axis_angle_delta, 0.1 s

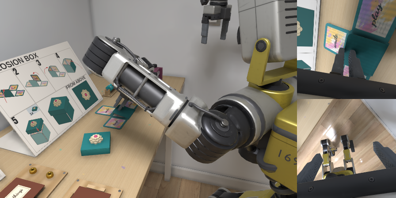R 358 -187 292, 0 0 -100, 0 -100 0, 110. L 535 161 34, 45 31 -84, -69 -48 -54, 11. Base. Camera -167 557 462, 70 -55 -45, -62 -78 0

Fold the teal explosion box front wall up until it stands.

right position: 0.0 0.0 0.0
left position: 0.0 0.0 -0.9; rotation: 0.57 -0.82 0.01 4.5; gripper: 1.1
base: 0.0 0.0 0.0
